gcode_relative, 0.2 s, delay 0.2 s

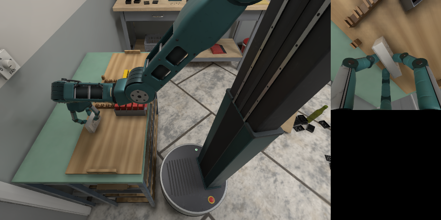R 555 -158 924, 0 0 -100, -24 97 0, 33, tips 0 -24 152, 22 13 153, -21 12 153. Base. Camera 259 310 1505, -9 -61 -78, -99 15 -1

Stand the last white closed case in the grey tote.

G91 G1 X0.0 Y0.1 Z9.5 A0.0 B0.0 C0.0 S14.3
M100 (thumb) 0.0 1.0 0.3
M100 (middle) 1.0 -0.2 0.4
